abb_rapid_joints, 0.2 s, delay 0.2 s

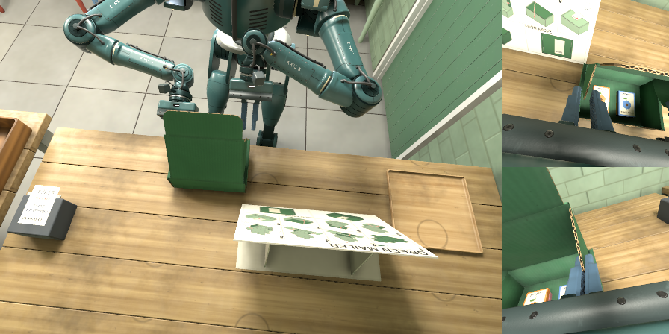R joints 77 41 -107 128 -10 -80 103, 499 -98 131, 95 14 -27, 14 -99 -3, 2. L joints 78 33 -73 134 45 -114 93, 428 114 202, 68 11 -73, 15 -99 -1, 16. Torso joints 333. Base. Camera 820 210 829, -40 -9 -91, -25 97 2
T_ROB_R: MoveAbsJ [77.1,40.7,-107.4,127.6,-10.2,-79.6,103.0], vmax, fine, tool0;
T_ROB_R: g_MoveTo 2.3;
T_ROB_L: MoveAbsJ [77.7,32.8,-72.7,134.1,44.6,-113.5,92.7], vmax, fine, tool0;
T_ROB_L: g_MoveTo 15.6;
Set_torso [333.3];
Set_base [0.0,0.0,0.0];

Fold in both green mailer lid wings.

T_ROB_R: MoveAbsJ [77.0,40.7,-107.3,127.5,-10.0,-79.8,103.1], vmax, fine, tool0;
T_ROB_R: g_MoveTo 0.0;
T_ROB_L: MoveAbsJ [96.9,40.2,-74.0,115.0,81.0,-102.9,65.0], vmax, fine, tool0;
T_ROB_L: g_MoveTo 28.6;
Set_base [0.0,0.2,0.0];
